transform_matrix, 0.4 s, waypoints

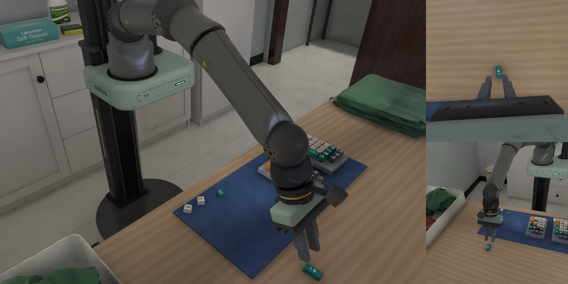R 814 -131 51, 39 3 -92, 1 -100 -3, 24. Base. Camera 978 -572 596, -57 59 -57, 70 71 2
matrix: 0.922 0.009 0.386 0.814 -0.002 -1.000 0.029 -0.131 0.386 -0.028 -0.922 0.051; gripper: 0.024
base: 0.000 0.000 0.000

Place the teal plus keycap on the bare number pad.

matrix: 0.913 0.062 0.404 0.819 0.053 -0.998 0.033 -0.135 0.405 -0.009 -0.914 0.045
